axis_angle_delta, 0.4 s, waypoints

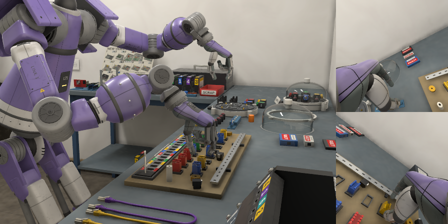R 559 -126 68, 5 0 -100, 100 0 5, 19, tips 15 23 125, 15 70 125, 6 44 75, -10 40 66. L 517 319 217, 0 0 -100, -97 -25 0, 19, tips 15 -23 124, 15 -71 126, 6 -44 74, -10 -41 66. Base. Camera 797 -1075 384, -32 92 -21, 94 33 0

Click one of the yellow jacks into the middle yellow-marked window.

right position: 0.2 0.0 -1.6; rotation: 0.00 0.00 -1.00 0.5; gripper: 1.9; thumb: 0.0 -0.1 0.0; index: 0.0 0.0 0.0; middle: 0.0 0.0 0.0; ring: 0.0 0.0 0.0
left position: 0.0 0.0 0.0; gripper: 1.9; thumb: 0.0 0.0 0.0; index: 0.0 0.0 -0.1; middle: 0.0 0.0 0.0; ring: 0.0 0.0 0.0
base: 0.0 0.0 0.0
